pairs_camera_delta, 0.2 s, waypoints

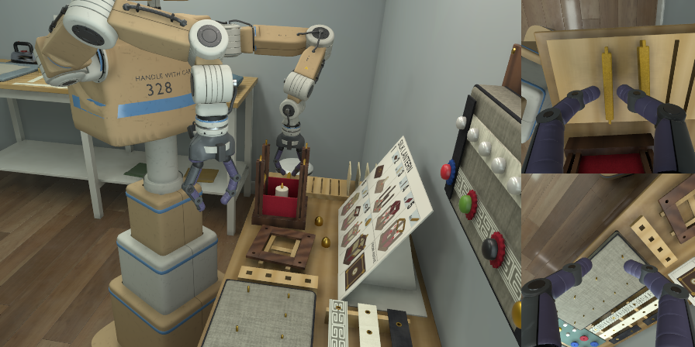R -95 55 839, -4 90 44, 83 -21 51, 36, tips 0 -26 146, 0 26 146. L 96 -5 1432, -2 86 51, 98 10 -14, 18, tips 0 18 146, 0 -17 146. Base. Camera 668, 3 -90 -43

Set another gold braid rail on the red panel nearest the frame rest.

R: rotation rx=+0.1 ry=+0.0 rz=+0.0 grip=+1 thumb thumb_x=+0 thumb_y=-1 thumb_z=+0 index index_x=+0 index_y=+0 index_z=+0 | L: position x=-1 y=+8 z=+2 grip=-1 thumb thumb_x=+0 thumb_y=-1 thumb_z=+0 index index_x=+0 index_y=+0 index_z=+0 | base forward=+0 left=+0 turn_left=+0.0
